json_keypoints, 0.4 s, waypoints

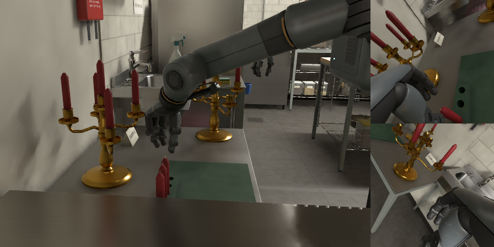R 264 -648 1025, 0 -1 -100, 91 42 -1, 29, tips 17 24 123, 26 70 124, 6 70 124, -13 40 67. L 623 232 975, -1 -1 -100, -64 77 -1, 34, tips 17 -21 123, 26 -72 125, 6 -72 125, -13 -40 66. Base. Camera 510 1035 1280, 8 -95 -30, -100 -8 1
{"right": {"points": [265.0, -647.2, 1145.2, 242.1, -658.8, 1025.4, 286.8, -638.0, 1025.0], "thumb": [16.6, 24.2, 123.1], "index": [25.6, 69.8, 124.3], "middle": [5.6, 70.1, 124.5], "ring": [-13.1, 40.1, 66.7]}, "left": {"points": [623.9, 233.6, 1094.7, 605.6, 252.8, 974.5, 640.5, 211.1, 974.8], "thumb": [16.6, -21.2, 123.3], "index": [25.8, -72.2, 124.7], "middle": [5.6, -72.0, 124.8], "ring": [-13.1, -40.4, 66.3]}, "base": [0.0, 0.0, 0.000]}

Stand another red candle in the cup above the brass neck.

{"right": {"points": [265.2, -647.4, 1145.2, 242.2, -659.0, 1025.4, 287.1, -638.2, 1025.0], "thumb": [16.7, 24.5, 123.1], "index": [25.1, 69.0, 124.3], "middle": [5.6, 69.3, 124.5], "ring": [-13.1, 40.0, 66.5]}, "left": {"points": [625.5, 231.5, 1043.7, 606.8, 252.3, 923.9, 641.9, 210.8, 923.5], "thumb": [16.6, -22.1, 123.3], "index": [25.9, -71.1, 124.7], "middle": [5.6, -71.8, 124.8], "ring": [-13.3, -40.4, 66.4]}}
